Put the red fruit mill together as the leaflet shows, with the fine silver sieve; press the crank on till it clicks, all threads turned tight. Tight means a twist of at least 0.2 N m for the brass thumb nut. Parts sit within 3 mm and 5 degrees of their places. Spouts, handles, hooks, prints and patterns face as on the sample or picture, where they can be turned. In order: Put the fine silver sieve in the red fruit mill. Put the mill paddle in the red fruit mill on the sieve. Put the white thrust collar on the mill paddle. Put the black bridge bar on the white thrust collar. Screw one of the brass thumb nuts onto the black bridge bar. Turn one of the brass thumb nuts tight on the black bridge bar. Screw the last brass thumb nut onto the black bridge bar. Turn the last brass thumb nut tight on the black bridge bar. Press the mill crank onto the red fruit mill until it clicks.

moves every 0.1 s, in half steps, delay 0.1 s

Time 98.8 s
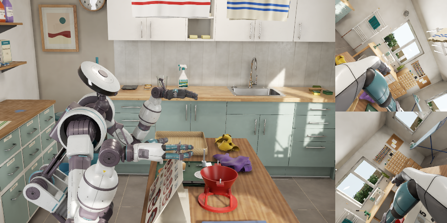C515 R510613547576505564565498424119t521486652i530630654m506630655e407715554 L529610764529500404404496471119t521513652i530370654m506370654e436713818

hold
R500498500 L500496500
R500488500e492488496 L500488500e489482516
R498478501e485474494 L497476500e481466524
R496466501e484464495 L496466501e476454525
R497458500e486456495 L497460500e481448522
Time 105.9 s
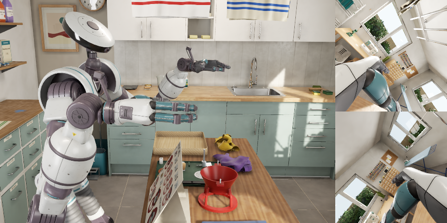C515 R508555471586506551551498414119t521486652i530630654m506630655e401654495 L564552681512500401401496488085t521514652i522374654m508443606e466642766

Lm500502492
Li499501500m500501494
L498500487503502500500t500497501i499504500
L495498466508504501500t500493501i500507500
L488498437518508501500t500490501i500507499
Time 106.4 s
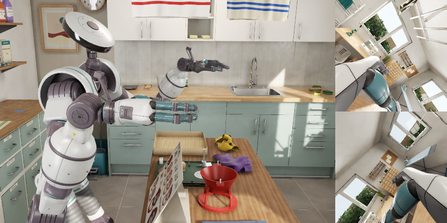C515 R508555471586506551551498414119t521486652i530630654m506630655e401654495 L563552679511501401401496489079t522512652i521381656m508446593e467642766

L481502412528510501500t500489501i500507499
L480516400535510504500t500490500i500507499
L479536401542508506500t500490500i500508500
L485560416546502508500t500489500i500510500
L490580437548496507500t500489500i500511500
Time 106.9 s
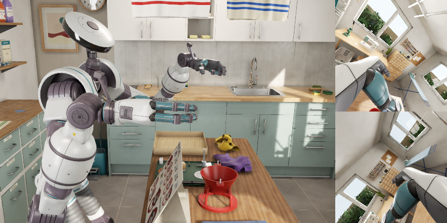C515 R508555471586506551551498414119t521486652i530630654m506630655e401654495 L558558657503529404400495495056t522495653i521393655m508446593e478630767

L498596461546492508500t500489500i500511500
L507604482542490509500t499490500i500511500
L512606499535488506500t500490500i501511500
L512608509531486504500t500491500i501511500
L510608517526486505500t500490500i500505500
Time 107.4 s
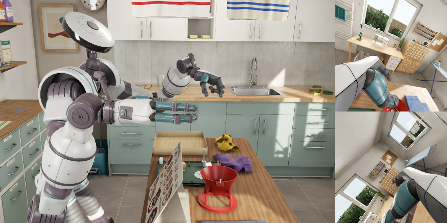C515 R508555471586506551551498414119t521486652i530630654m506630655e401654495 L560585651508561421402492484031t521479654i522410655m508446593e483623767

L511606522525486506500t500490500i500505500
L509606526524488505500t500501500i500502500
L508606527522488503500t501491497i502514497m500500498
L504608529520490503500t500498500i500502500m500499500
L502608529517490502500t500496500
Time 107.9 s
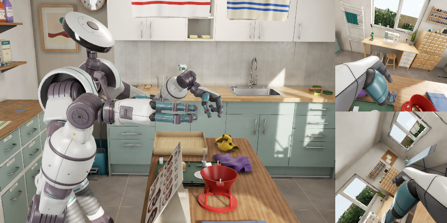C515 R508555471586506551551498414119t521486652i530630654m506630655e401654495 L562613658513576436404492472014t522469652i524422654m508446592e476627771

L497608530516490501500t499499501m500500501
L490608527516492501500t501488497i502512497m500500499
L488608527516492501500t502476493i504525492m500501496e459516518
L483608528514494502500t500502501i500497501m500500501e457512520
L480606527513494500500t499510503m500500502e456514518
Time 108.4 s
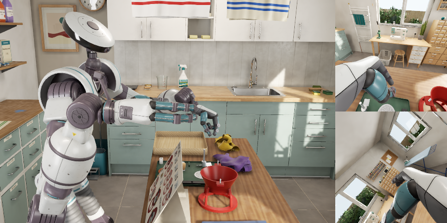C515 R508555471586506551551498414119t521486652i530630654m506630655e401654495 L561642665516584448407496464000t523452649i526435650m508446590e466632775

L474606525513496500500
L468606524513498500500
L464604522511498502500
L463598520510498500500e454510515
L462588519507500500500
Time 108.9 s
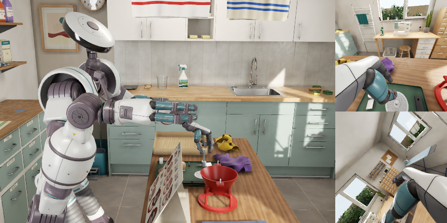C515 R508555471586506551551498414119t521486652i530630654m506630655e401654495 L553669672516589457408498461014t521466653i523418655m508446593e453637779

L468568514506502501500
L476550508504500502500
L488526504503500500500
hold
hold
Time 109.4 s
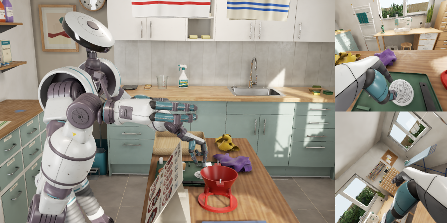C515 R508555471586506551551498414119t521486652i530630654m506630655e401654495 L547683675516591461408500462014t521466653i523418655m508446593e446638781

L500502500
L504510495
L509520488
L516528481
L518534477
L516538475499500498500
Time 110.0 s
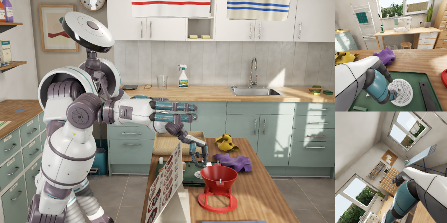C515 R508555471586506551551498414119t521486652i530630654m506630655e401654495 L549686673516591461408500462014t521466653i523418655m508446593e446641778

L515536474
L510526480e508518481
L508514487e507508490
L504506495e503504498
hold
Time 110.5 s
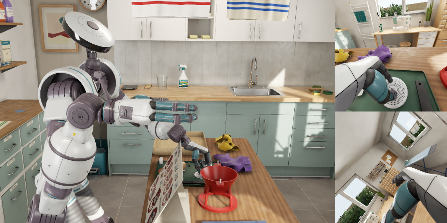C515 R508555471586506551551498414119t521486652i530630654m506630655e401654495 L552694667517590460408500462014t521466653i523418655m508446593e448647772

hold
L500498500
hold
L500506500
L500510500499502498500
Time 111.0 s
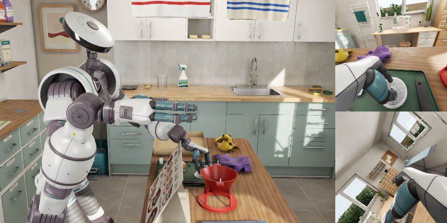C515 R508555471586506551551498414119t521486652i530630654m506630655e401654495 L552694667517590460408500462014t521466653i523418655m508446593e448648772

L500512500
L500512500
L500500500
hold
hold
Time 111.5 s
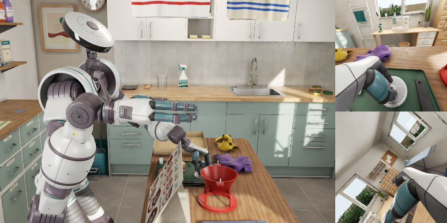C515 R508555471586506551551498414119t521486652i530630654m506630655e401654495 L552695667517590460407500463014t522466653i523418655m508446593e448648772

hold
hold
hold
L500500500500502500500t500498500i500503500
Lt499495500i500506500
L500500500500498500500t499495500i500506500
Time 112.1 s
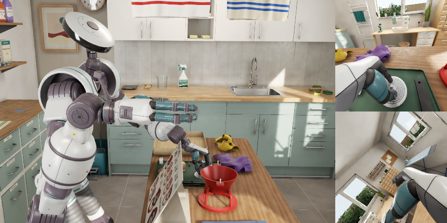C515 R508555471586506551551498414119t521486652i530630654m506630655e401654495 L552695667516590460407501463013t522465653i523419655m508446593e448648772

L500500500498494501500t500495500i501507500
Lt500495500i501506500
L500500500500502500500t500495500i501506500
Lt500495500i501506500
Lt500498500i500502500
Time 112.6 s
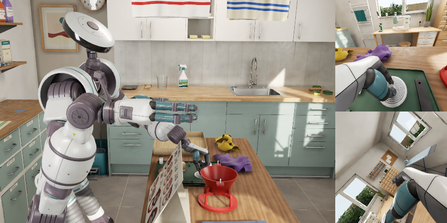C515 R508555471586506551551498414119t521486652i530630654m506630655e401654495 L552695667517590459407500462001t522458654i524428656m508446593e448649772

Lt500494498i501508497m500500499
Lt501487496i502514495m500501496
Lt502482494i503519493
L500490500i503517493m500500496
L500476500t502481494i503518493m500500496
L500450500500504500500m500500496
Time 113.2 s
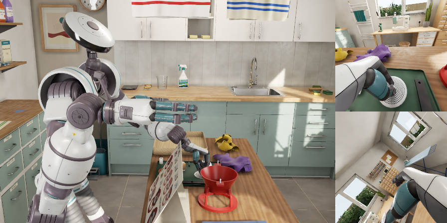C515 R508555471586506551551498414119t521486652i530630654m506630655e401654495 L552695667516590459407500463000t521457653i524431655m508446589e448648772

L500428500500510500500m500500496e521464522
L503406500500514500500e528450527
L503394498500516500500m500500496e532446526
L504388489500518500500e537448520
L503394478500520500500m501500496
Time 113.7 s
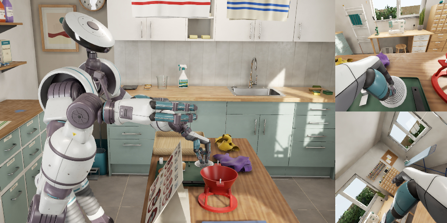C515 R508555471586506551551498414119t521486652i530630654m506630655e401654495 L552676667514590458405501470000t520456653i524431655m508446583e453639777

L505398464500522500500
L509406448498524501500t504482494m500499498
L514418432498524501500
L516432418500522500500e576502445
L515450404500522500500e580508433
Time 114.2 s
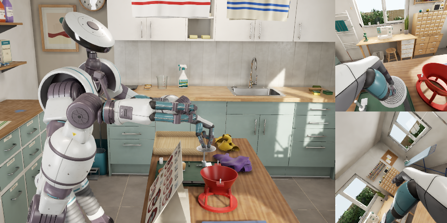C515 R508555471586506551551498414119t521486652i530630654m506630655e401654495 L554651656505590457401501489000t521456653i524431655m509445579e466633774

L516464398500524500500
L517482395500524500500
L517492392499524498500
L517502390497524500500
L519508391498522501500
